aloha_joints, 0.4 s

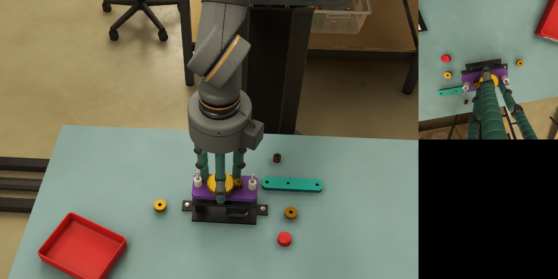R joints 15 -8 40 99 -12 47 -53, 600 -85 90, 0 0 -100, 56 -83 0, 52. Torso joints 817. Base. Camera 1155 -46 857, -65 -7 -76, -8 100 -2
[0.263, -0.146, 0.706, 1.728, -0.211, 0.827, -0.926, 0.40, 0.817, 0.000, 0.000, 0.000]

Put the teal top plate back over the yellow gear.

[0.263, -0.147, 0.689, 1.725, -0.219, 0.849, -0.931, 0.43, 0.817, 0.000, 0.000, 0.000]
